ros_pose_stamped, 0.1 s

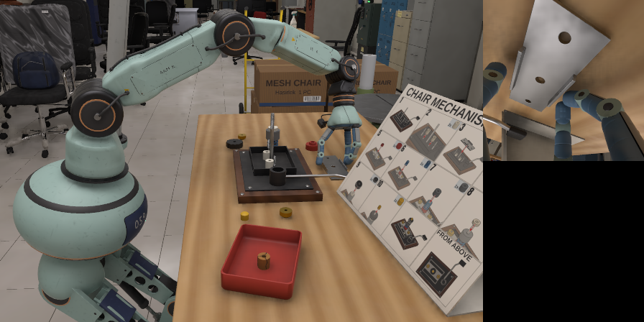R 587 177 863, 9 -42 -90, 98 22 0, 45, tips 0 -76 146, 7 4 146, -7 3 146. Base. Camera 454 -907 1304, -14 91 -39, 99 15 0
pose: {position: {x: 0.5875, y: 0.1768, z: 0.8629}, orientation: {x: 0.609, y: 0.762, z: -0.139, w: 0.173}}
gripper: {position: 0.0453}
thumb: {thumb_x: 0.0000, thumb_y: -0.0764, thumb_z: 0.1465}
index: {index_x: 0.0072, index_y: 0.0035, index_z: 0.1458}
middle: {middle_x: -0.0068, middle_y: 0.0032, middle_z: 0.1459}
base: {forward: 0.0000, left: 0.0000, turn_left: 0.000}

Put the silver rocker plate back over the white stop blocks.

pose: {position: {x: 0.5875, y: 0.1766, z: 0.8562}, orientation: {x: 0.609, y: 0.762, z: -0.138, w: 0.173}}
gripper: {position: 0.0438}
thumb: {thumb_x: 0.0000, thumb_y: -0.0769, thumb_z: 0.1465}
index: {index_x: 0.0057, index_y: 0.0034, index_z: 0.1454}
middle: {middle_x: -0.0055, middle_y: 0.0032, middle_z: 0.1453}
